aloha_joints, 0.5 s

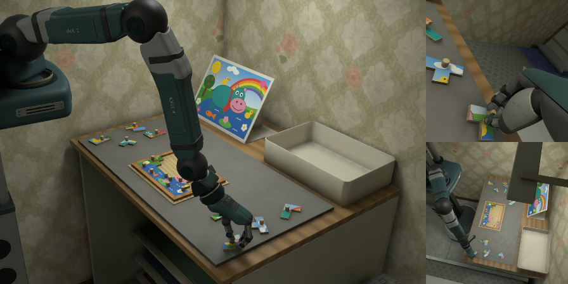R joints 50 71 97 -25 6, 436 -414 41, 6 4 -100, 58 -82 0, 4, tips 14 35 125, 22 55 126, 4 54 125. Torso joints 808. Camera -152 -1271 850, 46 77 -45, 86 -50 2
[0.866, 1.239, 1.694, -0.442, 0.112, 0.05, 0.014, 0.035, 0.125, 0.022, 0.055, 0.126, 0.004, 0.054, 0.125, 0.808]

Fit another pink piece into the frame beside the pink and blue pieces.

[0.864, 1.249, 1.688, -0.450, 0.168, 0.01, 0.016, 0.041, 0.123, 0.021, 0.050, 0.124, 0.004, 0.054, 0.125, 0.808]
